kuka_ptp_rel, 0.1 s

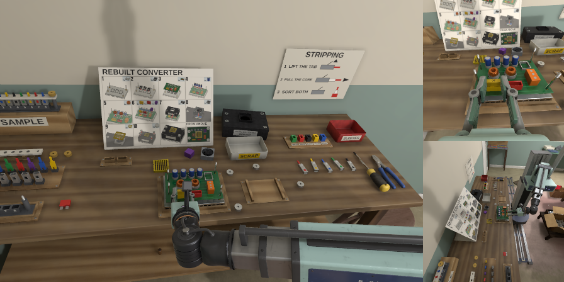R joints 20 74 42 40 -75 -67 -80, 536 -391 81, -1 -94 -33, -100 1 0, 28. Torso joints 660. Base. Camera 595 153 753, -18 -74 -64, -98 16 9

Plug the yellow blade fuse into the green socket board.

PTP_REL {A1 -0.03, A2 0.53, A3 -1.0, A4 -1.0, A5 0.20, A6 -0.18, A7 -0.51}
GRIP(0.0)
